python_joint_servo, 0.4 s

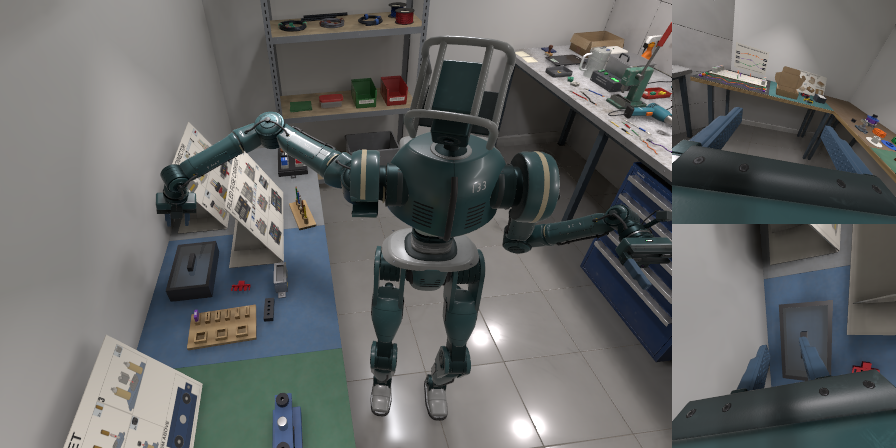R joints 64 127 -89 74 -90 67 112, 9 -806 221, -18 -32 -93, -36 90 -24, 42. L joints -23 6 78 140 -93 63 -31, 272 482 309, 99 11 -7, 11 -99 5, 110. Torso joints 483. Base. Camera 934 -188 1029, -75 -9 -65, -9 100 -4
right.servo_j([1.116, 2.216, -1.555, 1.294, -1.573, 1.175, 1.948])
right.gripper.move(0.042)
left.servo_j([-0.406, 0.096, 1.360, 2.447, -1.631, 1.098, -0.543])
left.gripper.move(0.110)
torso.move(0.483)
base.move(0.000, 0.000, 0.000)

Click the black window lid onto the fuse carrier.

right.servo_j([1.056, 1.838, -1.747, 0.975, -1.493, 1.304, 2.103])
left.servo_j([-0.406, 0.094, 1.359, 2.445, -1.630, 1.097, -0.546])
